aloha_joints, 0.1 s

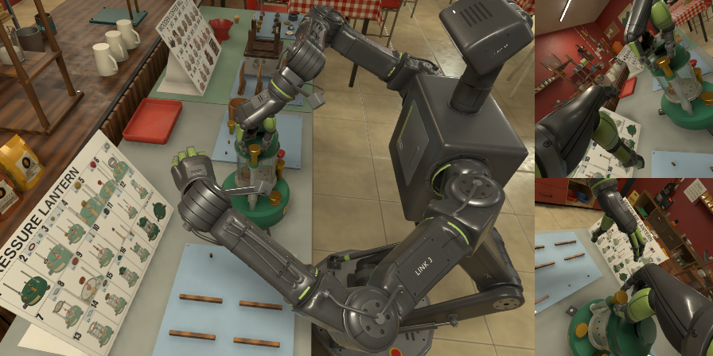R joints 111 13 -85 96 78 -79 61, 469 76 272, 2 -1 -100, 90 43 2, 14, tips 16 26 124, 16 65 125, 6 45 69, -10 42 62, -22 41 56. L joints 78 49 -54 79 115 -69 -41, 564 188 244, 13 -35 -93, -36 85 -37, 96, tips 15 24 116, 21 -118 117, 4 -118 118, -12 -119 114, -28 -114 95. Torso joints 338. Base. Camera 411 702 808, 3 -71 -71, -99 -9 5
[1.360, 0.850, -0.949, 1.381, 2.007, -1.199, -0.716, 1.00, 0.015, 0.024, 0.116, 0.021, -0.118, 0.117, 0.004, -0.118, 0.118, -0.012, -0.119, 0.114, -0.028, -0.114, 0.095, 1.938, 0.221, -1.478, 1.670, 1.364, -1.377, 1.062, 0.15, 0.016, 0.026, 0.124, 0.016, 0.065, 0.125, 0.006, 0.045, 0.069, -0.010, 0.042, 0.062, -0.022, 0.041, 0.056, 0.338, 0.000, 0.000, 0.000]

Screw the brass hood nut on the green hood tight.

[1.360, 0.849, -0.950, 1.380, 2.007, -1.199, -0.716, 1.00, 0.016, 0.024, 0.116, 0.021, -0.118, 0.116, 0.004, -0.118, 0.118, -0.012, -0.119, 0.114, -0.028, -0.116, 0.093, 1.938, 0.220, -1.478, 1.669, 1.364, -1.376, 1.063, 0.19, 0.014, 0.023, 0.124, 0.017, 0.069, 0.125, 0.006, 0.045, 0.069, -0.010, 0.042, 0.062, -0.021, 0.041, 0.055, 0.338, 0.000, 0.000, 0.000]
